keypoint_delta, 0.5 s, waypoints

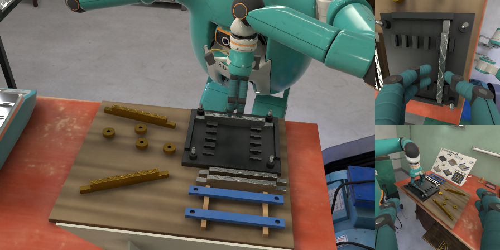R -126 407 1120, 42 32 -85, -83 -23 -50, 126, tips 0 -75 146, 12 74 147, -12 74 147. L 134 645 865, -4 98 -19, 11 20 97, 20, tips 0 19 146, 12 -18 147, -12 -19 147. Base. Camera 725, 2 63 78, 100 -3 0

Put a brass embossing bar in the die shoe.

R500500500 L379493373440491526462501516t500501500i500499500m500499500 B500500500
